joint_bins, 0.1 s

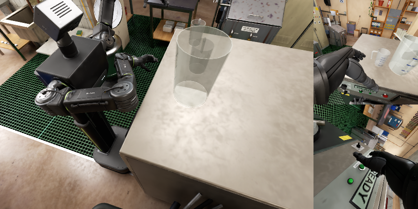R joints 99 -11 -99 117 24 -79 14, 367 226 1276, 94 6 -34, -12 98 -17, 45, tips 64 56 83, 22 112 90, 5 115 97, -12 68 102, -22 48 83. L joints 33 119 19 115 124 -66 81, 364 273 1596, 37 -65 -66, -88 -48 -1, 81, tips 13 10 103, 18 -89 104, 3 -89 105, -11 -90 102, -24 -88 86. Torso joints 928. Camera 603 -439 1927, -18 53 -83, 95 31 -1

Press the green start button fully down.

128 128 128 128 128 128 128 70 129 127 128 128 129 127 128 129 128 128 128 128 128 130 126 128 128 128 128 128 128 128 255 128 128 128 128 128 128 128 128 128 128 128 128 128 128 128 128
